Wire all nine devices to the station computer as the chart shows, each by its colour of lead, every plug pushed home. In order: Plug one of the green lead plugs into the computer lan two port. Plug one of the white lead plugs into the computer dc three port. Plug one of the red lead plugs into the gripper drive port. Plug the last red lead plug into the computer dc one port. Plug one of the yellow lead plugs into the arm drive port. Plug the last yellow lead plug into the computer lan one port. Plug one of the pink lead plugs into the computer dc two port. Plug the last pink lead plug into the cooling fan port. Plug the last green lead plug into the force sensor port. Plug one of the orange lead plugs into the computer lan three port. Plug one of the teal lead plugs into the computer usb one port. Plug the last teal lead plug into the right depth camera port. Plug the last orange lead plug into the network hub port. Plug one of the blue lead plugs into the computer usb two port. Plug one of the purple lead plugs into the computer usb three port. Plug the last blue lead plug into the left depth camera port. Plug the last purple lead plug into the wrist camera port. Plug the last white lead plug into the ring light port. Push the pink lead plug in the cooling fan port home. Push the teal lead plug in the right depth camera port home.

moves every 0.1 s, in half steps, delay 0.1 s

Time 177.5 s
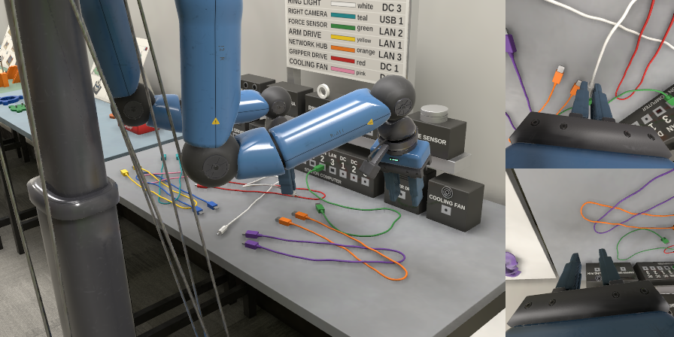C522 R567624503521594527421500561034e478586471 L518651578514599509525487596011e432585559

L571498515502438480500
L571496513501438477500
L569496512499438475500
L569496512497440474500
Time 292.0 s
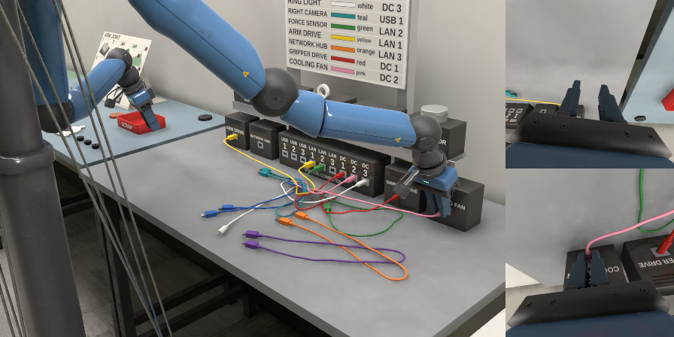C522 R600655548531591526436500577011e507574530 L417639682531594516455500589034e370600600

R506500500
R498500493
R497498495
R497498497
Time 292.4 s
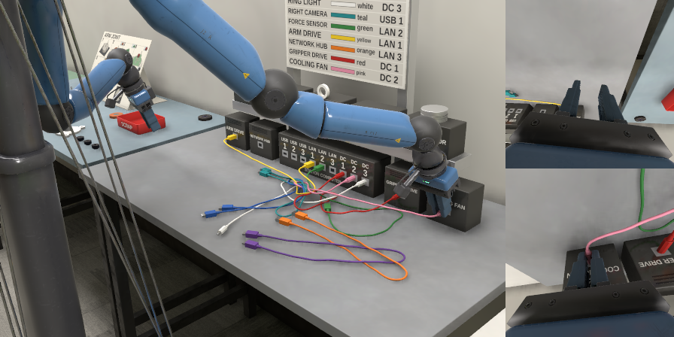C522 R600655548532591527436500577011e505577529 L417639682531594516455500589034e370600600

hold
hold
R499498498500500500523
hold
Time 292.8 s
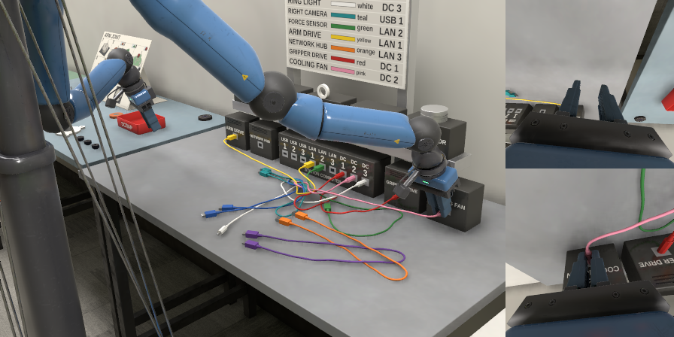C522 R600655548533591527436500577011e505577530 L417639682531594516455500589034e370600600

hold
hold
hold
hold
